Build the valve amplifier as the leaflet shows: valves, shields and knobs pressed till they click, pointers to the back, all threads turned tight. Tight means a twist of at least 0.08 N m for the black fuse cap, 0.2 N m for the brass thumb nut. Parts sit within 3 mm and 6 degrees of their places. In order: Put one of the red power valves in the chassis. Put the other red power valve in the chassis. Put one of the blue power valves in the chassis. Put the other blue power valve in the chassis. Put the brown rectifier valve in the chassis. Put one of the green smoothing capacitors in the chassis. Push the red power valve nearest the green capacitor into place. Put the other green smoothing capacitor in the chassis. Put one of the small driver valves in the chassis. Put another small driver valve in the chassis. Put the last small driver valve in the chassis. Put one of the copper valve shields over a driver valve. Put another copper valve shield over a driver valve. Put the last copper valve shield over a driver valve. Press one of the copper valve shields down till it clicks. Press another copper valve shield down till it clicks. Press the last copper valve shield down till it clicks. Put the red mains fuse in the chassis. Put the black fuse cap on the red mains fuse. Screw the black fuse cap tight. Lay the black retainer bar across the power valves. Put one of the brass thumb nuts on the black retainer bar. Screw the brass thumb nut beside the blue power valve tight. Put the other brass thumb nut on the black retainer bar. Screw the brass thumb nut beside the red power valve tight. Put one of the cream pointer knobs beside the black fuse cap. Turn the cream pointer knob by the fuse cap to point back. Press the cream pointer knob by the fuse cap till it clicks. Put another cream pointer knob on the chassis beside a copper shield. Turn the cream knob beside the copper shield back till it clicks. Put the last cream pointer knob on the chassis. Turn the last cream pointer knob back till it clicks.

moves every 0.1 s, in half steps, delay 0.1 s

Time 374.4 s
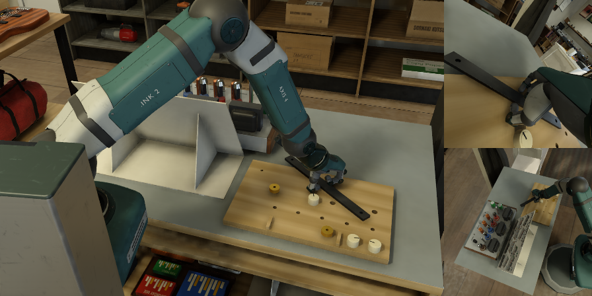C535 R565680463498600505591500541019t517523607i517571608m506544574e500554422

R499502502496494498500
R496504503493488497500
R496504503491486496500
R496504503493488497500
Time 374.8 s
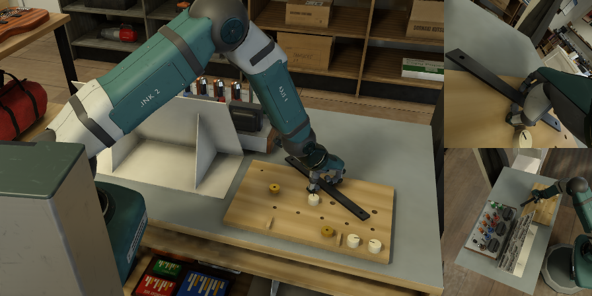C535 R564681463499600502589500546019t517523607i517571608m506544574e500554423

R496504503496492498500
R497504501
hold
R497504501t501505500i501495501
hold
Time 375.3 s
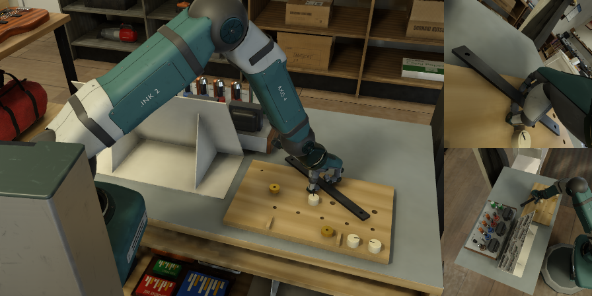C535 R564681463501600499587499550019t517523606i517571607m506544574e499554423

hold
Ri500495500
Rt500501500i499500500
R499504497t500502500
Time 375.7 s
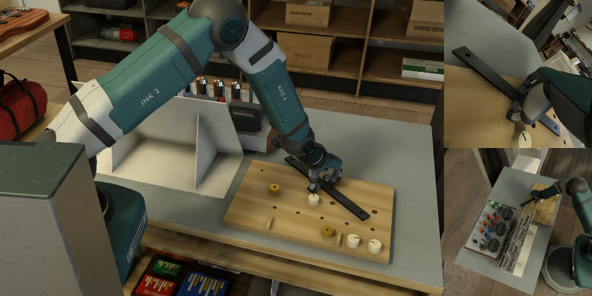C535 R564681463501600499587499550011t517528606i518565607m506544574e499554423

Rt500500499i500498499
Rt500502499i501495499m500500497
Rt500504498i501492498
Ri501494498m500500497
Rt500506498i501493498m500500497
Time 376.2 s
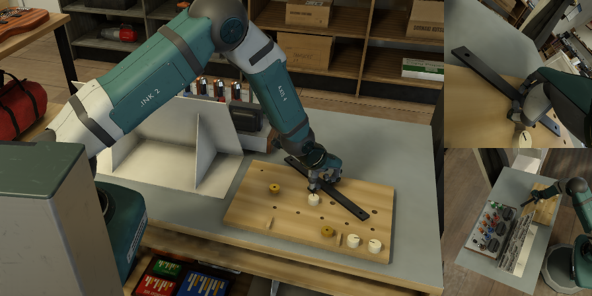C535 R564681463501600499587500550010t517529606i518564607m507544571e499554423

Rm500500497
Rm500500497
R501502498m500500497
R501496498
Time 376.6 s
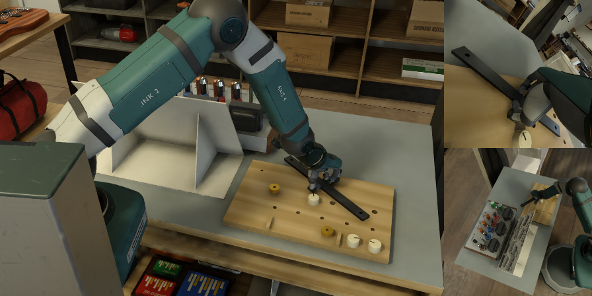C535 R564681463501600499587499550010t517529606i518564607m507544567e499554423

R501488498i501492497m500500497
R501482498500500500500
R500478500
R500476500m500501498
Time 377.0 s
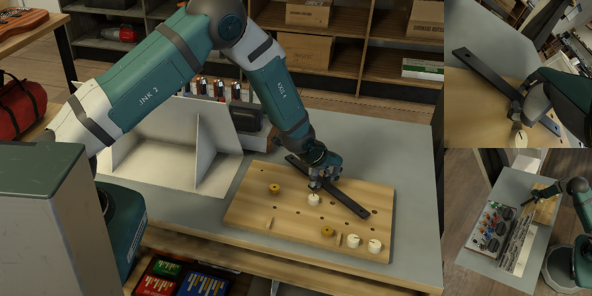C535 R564679463501600499587500550010t517529606i518564608m507544564e499553423

R500478500
R498486499
R500492500
hold
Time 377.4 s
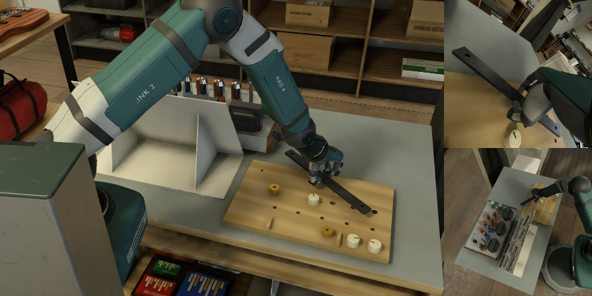C535 R564675463501600499587500550010t517529606i518564608m507545563e497550422

hold
hold
R500490500
R499476502
R492448507500498500500
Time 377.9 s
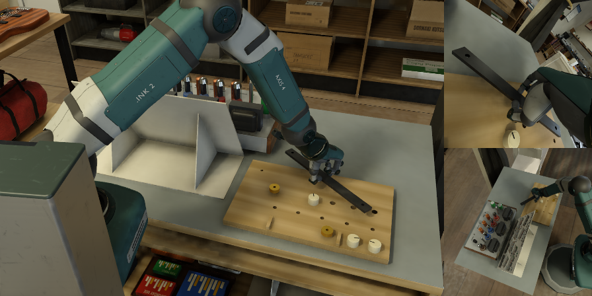C535 R564673463501600499587500550010t517529606i518564608m507545563e497549422

R485422517500496500500
R472408531500492500500
R460408548499488502500
R447418561499484502500
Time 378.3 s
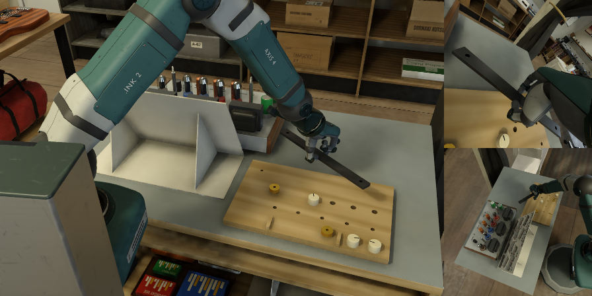C535 R560657468501600499584499554010t517529606i518564608m507545563e489540420

R440428571500482500500
R436438576500482500500
R433446581499480502500
R430452584499480502500
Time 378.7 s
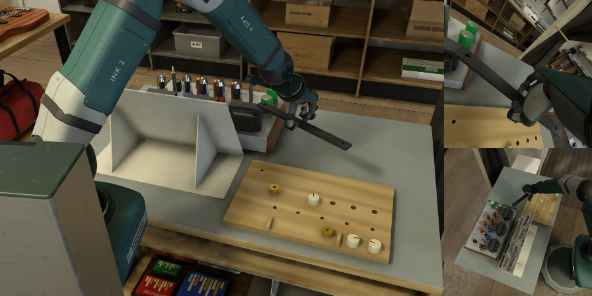C535 R548643483501600499577500564010t517529606i518564608m507545563e478531421

R428456588500480500500
R426460589500478500500
R425464591500478500500
R425468591502480501500
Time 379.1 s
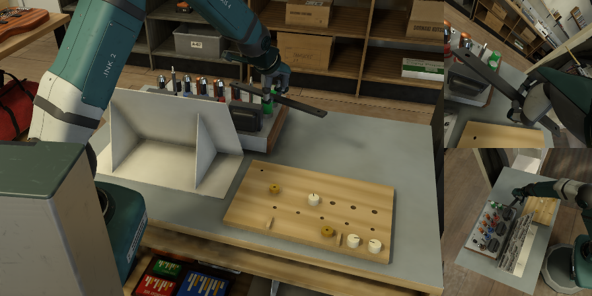C535 R533634500501600499566500576010t517529606i518564608m507545563e470528424

R423472590502480501500
R423472590500480500500
R422474592500480500500
R423476590500480500500
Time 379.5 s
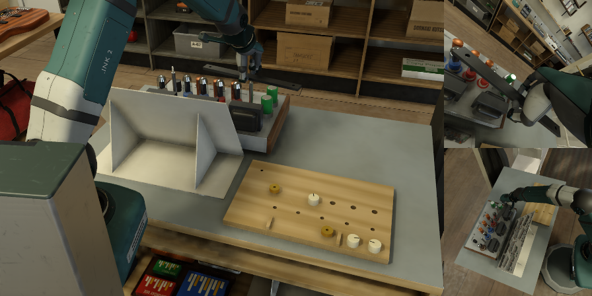C535 R517627519501600499553500585010t517529606i518564608m507545563e464529430

R423478590500482500500
R423482590502482501500
R423488590502482501500
R429502582500484500500
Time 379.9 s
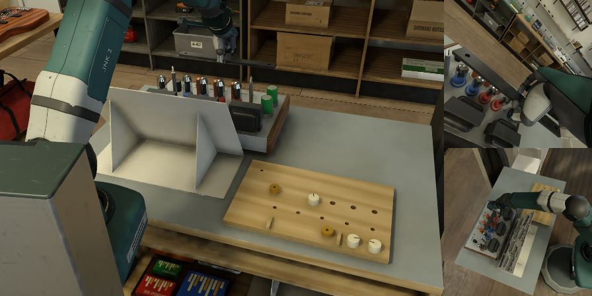C535 R502623538501600499541500591010t517529606i518564608m507545563e459532437

R439518569500486500500
R463532542
R483536517
R495526502
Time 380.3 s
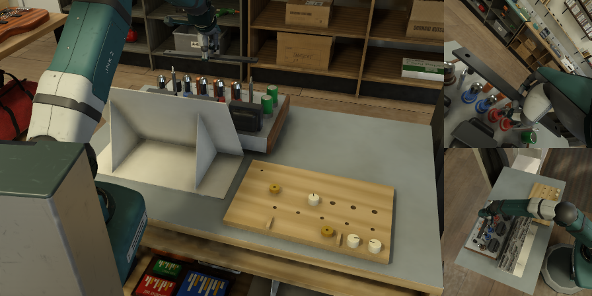C535 R492628550501600499533501594010t517529606i518564608m507545563e457539446

R498510499
hold
R500502500
hold
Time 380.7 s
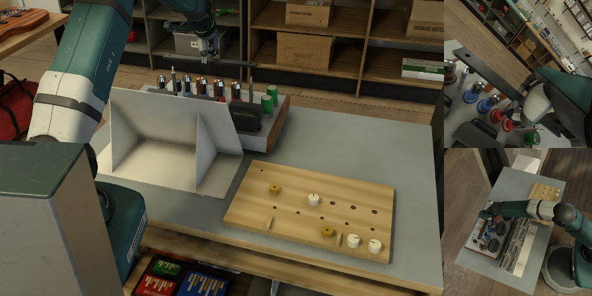C535 R491630550501600499533500594010t517529606i518564608m507545563e457540447

R500500500500500500500
hold
hold
R501508498502502501500
R503520499501504503500
